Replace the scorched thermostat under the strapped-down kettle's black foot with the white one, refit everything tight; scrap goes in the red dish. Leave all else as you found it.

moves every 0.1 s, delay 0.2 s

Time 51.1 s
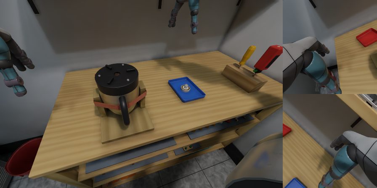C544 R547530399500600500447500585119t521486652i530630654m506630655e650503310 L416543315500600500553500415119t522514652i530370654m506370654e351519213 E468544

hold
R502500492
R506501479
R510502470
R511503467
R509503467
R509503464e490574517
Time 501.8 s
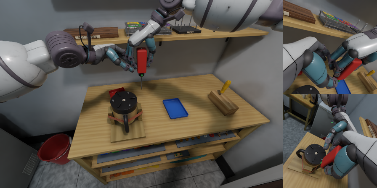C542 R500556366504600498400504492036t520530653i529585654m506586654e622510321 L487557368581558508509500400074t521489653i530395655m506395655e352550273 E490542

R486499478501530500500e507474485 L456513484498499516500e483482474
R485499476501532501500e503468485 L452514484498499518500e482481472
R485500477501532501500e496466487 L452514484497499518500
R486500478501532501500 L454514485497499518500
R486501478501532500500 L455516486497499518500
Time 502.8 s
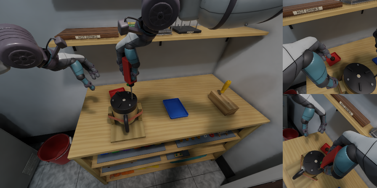C542 R487557346500600497441502581036t520530653i529585654m506586654e617487314 L442573354538592505515499401074t521489653i530395655m506395655e339539248 E490542

R498500497501505499500 L455517485498498518500
L462514488498499516500
R501500500500500500500 L471511491498499513500
Rt506539486 L483506495499499508500
R500499500 L493503498
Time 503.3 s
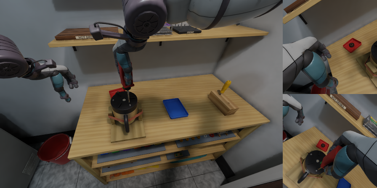C542 R484558342500600498459502591036t520530653i529585654m506586654e610481315 L416582346508600502518500402074t521489653i530395655m506395655e336538236 E490542

hold
hold
hold
hold
hold
L501500500
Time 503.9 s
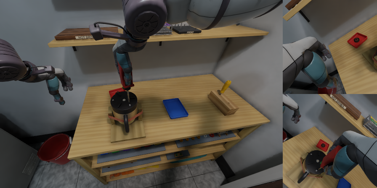C542 R484558342500600498459502591036t521530653i529585654m506586654e610481315 L411584344501600501519501402074t521489653i530395655m506395655e335538235 E490542

hold
L501500499
hold
hold
R501502501
R502506501499500500500
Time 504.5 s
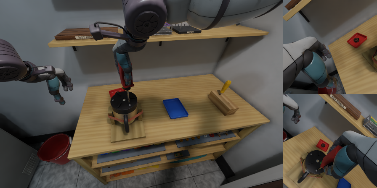C542 R484558342500600498459502591036t521530653i529585654m506586654e610481315 L412584344501600501519501402074t521489653i530395655m506395655e335538235 E490542

R502507501
R501505501
R500503500
R500503499 L500499500
R500504499
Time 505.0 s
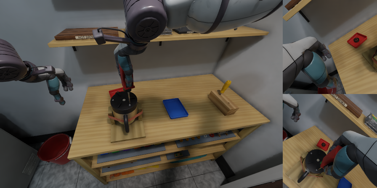C542 R485561343500600497459503591036t521530653i529585654m506586654e610483316 L412584344501600501519501402074t521489653i530395655m506395655e335538235 E490542

R500504500
R500503500
hold
R500503499
hold
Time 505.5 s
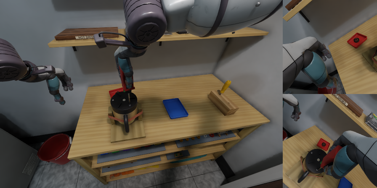C542 R485562343500600497459503591036t521530653i529585654m506586654e610484317 L412583345501600501519501402074t521489653i530395655m506395655e335538235 E490542

hold
hold
hold
hold
R501503500
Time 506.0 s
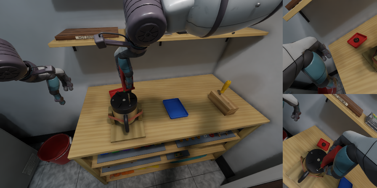C542 R485562343500600497459502591036t521530653i529585654m506586654e610484317 L412583345501600501519501402074t521489653i530395655m506395655e335538235 E490542

hold
R500504500
R500504500
hold
R501505500
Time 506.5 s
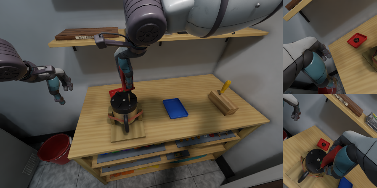C542 R485562343500600497459502591036t521530653i529585654m506586654e610484317 L412583345501600501519501402074t521489653i530395655m506395655e335538235 E490542

hold
hold
R500505500
R500506500
hold
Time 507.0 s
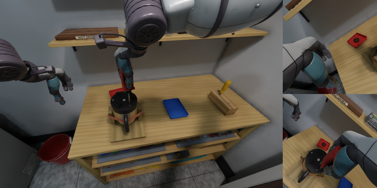C542 R485563343500600497459502591036t521530653i529585654m506586654e610484317 L412583345501600501519501402074t521489653i530395655m506395655e335538235 E490542

hold
hold
hold
hold
R501506500
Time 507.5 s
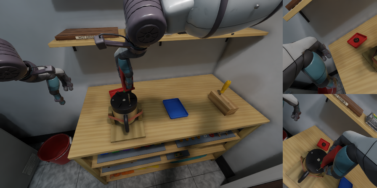C542 R485563343500600497459502591036t521530653i529585654m506586654e610484317 L412583345501600501519501402074t521489653i530395655m506395655e335538235 E490542

hold
hold
hold
hold
hold
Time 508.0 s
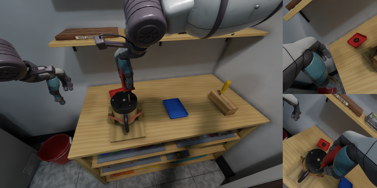C542 R485563343500600497459502591036t521530653i529585654m506586654e610484317 L412583345501600501519501402074t521489653i530395655m506395655e335538235 E490542

R500506500
hold
hold
hold
R501506500
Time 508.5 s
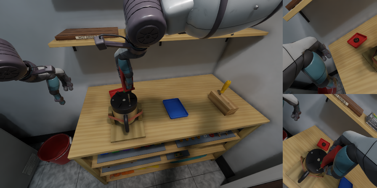C542 R485563343500600497459502591036t521530653i529585654m506586654e610484318 L412583345501600501519501402074t521489653i530395655m506395655e335538235 E490542

hold
hold
hold
hold
hold
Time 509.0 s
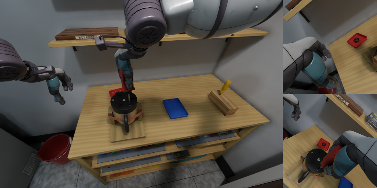C542 R485563343500600497459502591036t521530653i529585654m506586654e610484318 L412583345501600501519501402074t521489653i530395655m506395655e335538235 E490542

R501506500
hold
hold
R501506501
Rt511538487m500484495
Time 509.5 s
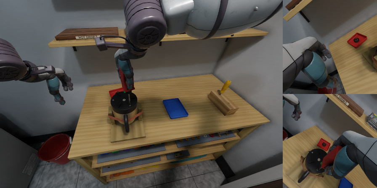C542 R485563343500600498458502591036t517530652i530585654m506588654e610485318 L412583345501600501519501402074t521489653i530395655m506395655e335538235 E490542

hold
Rt516538487i500478493
hold
Rt517539487i499478493m499482494
hold
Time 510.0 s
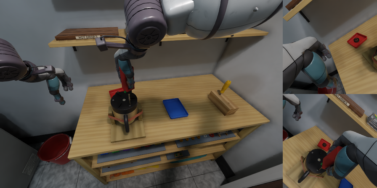C542 R485564343500600498457502590036t513530652i531583654m507589654e610485318 L412583345501600501519501402074t521489653i530395655m506395655e335538235 E490542

Rt517539487
hold
R501502500500498500500t519539487e501499498
R501499500500494500500e505500497 Le500497500
R501498500499491500500
R501497500499489500500t517540486m499483495
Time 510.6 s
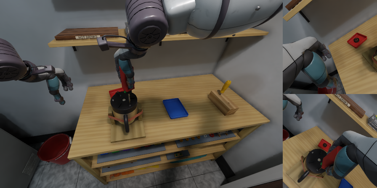C542 R485563342500600498453502588036t516530652i531584654m506589654e611485317 L412583344501600501519501402074t521489653i530395655m506395655e335538235 E490542

R501496499500488500500
R500495499500488500500
R500495499500488500500i499475492m500487495 L500500499
R500495499500489500500e507503497
R500495499500489500500e506502497
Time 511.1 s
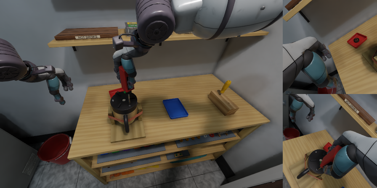C542 R485563342501600497435503576036t525530653i530586655m505585654e616489316 L412583344501600501519501402074t521489653i530395655m506395655e335538235 E490542

R500495499500489500500t505539486m501489496
R501497499500490500500t502539486i500473491
R501500500499492500500
R500500501499495500500t499539486
hold
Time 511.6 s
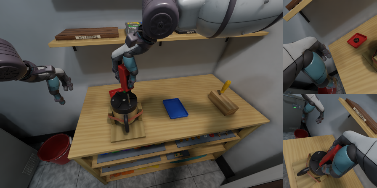C542 R485562342501600498421502561035t530530653i530587655m505584654e619492316 L412583345501600501519501402074t521489653i530395655m506395655e335538235 E490542

hold
hold
Rt500539486
hold
R501500500t499539486
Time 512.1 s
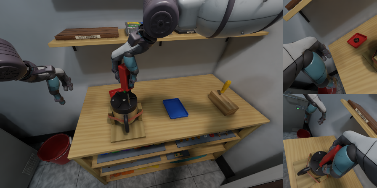C542 R485562342502600497419503559035t528530653i530587655m505584654e620493316 L412583344501600501519501402074t521489653i530395655m506395655e335538235 E490542

R501500499
hold
hold
Rt500538486
hold
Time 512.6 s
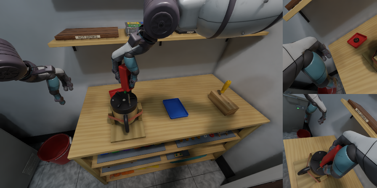C542 R486562342502600497419503559035t525531653i530587655m505586654e620493316 L412583344501600501519501402074t521489653i530395655m506395655e335538235 E490542

R500493502500502500500
R499484505500505500500
R497483513500514500500e490483498
R495490523500526500500e480479502
R493497530501534500500e471477506
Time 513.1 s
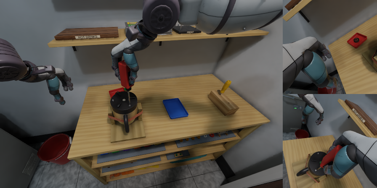C542 R485558344501600497422503563036t523531653i530587655m505587654e620492315 L412583344501600501519501402074t521489653i530395655m506395655e335538235 E490542

R492500533501537500500e464478509
R492500534501538499500e460477510
R493499533501537499500e456479510
R494499527501531499500e460484509
R496502520501523500500e469490507
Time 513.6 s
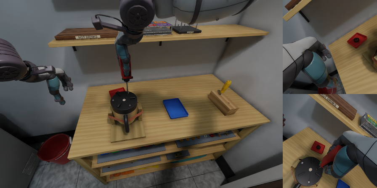C542 R482557359499600496473503596036t522531653i530587655m505587654e605481318 L412583344500600501519500402074t521489653i530395655m506395655e335538235 E490542

R498502512501514500500e480493504
Rt501538486m501486495
R500499500501502499500
hold
hold
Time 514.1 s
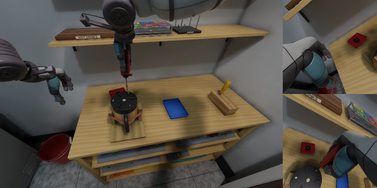C542 R480558367498600497502503600036t522531653i530586655m505587654e592477321 L412584345501600501519501402074t521489653i530395655m506395655e335538235 E490542

R500499500
hold
hold
R500499500
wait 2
R500501500501500500500
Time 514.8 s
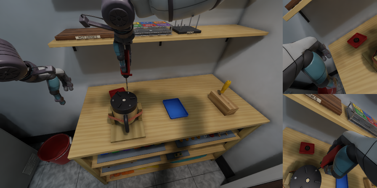C542 R480558367499600498503502600036t521531653i530586655m505587654e591476321 L412584345501600501519501402074t521489653i530395655m506395655e335538235 E490542

R501504500501500499500
R501505500
R500505500
R500504500
R500503500
R501503500
